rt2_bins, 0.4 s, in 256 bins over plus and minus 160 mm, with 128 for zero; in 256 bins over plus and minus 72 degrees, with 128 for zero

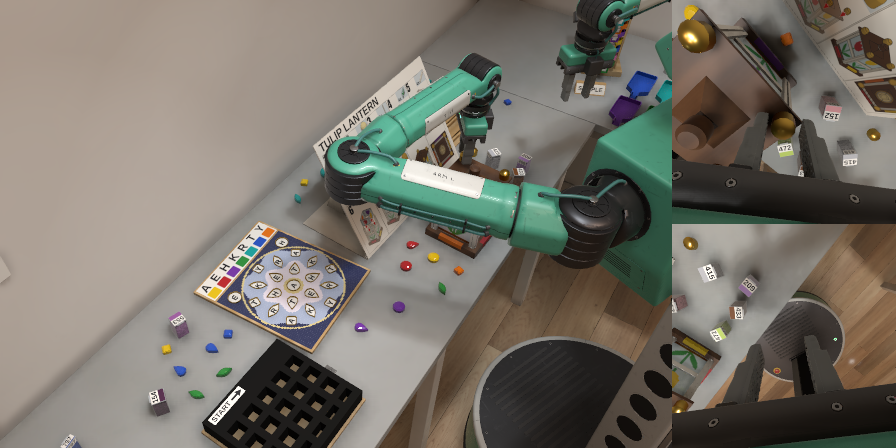R 402 -148 261, -1 -1 -100, -38 -92 1, 40. L 458 125 179, -1 0 -100, 84 -55 -1, 31. Base. Camera -318 1025 1176, 56 -39 -73, -58 -82 -1

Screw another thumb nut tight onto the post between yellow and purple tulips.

0 128 128 128 128 128 128 163 128 128 128 128 128 161 184 128 128 128
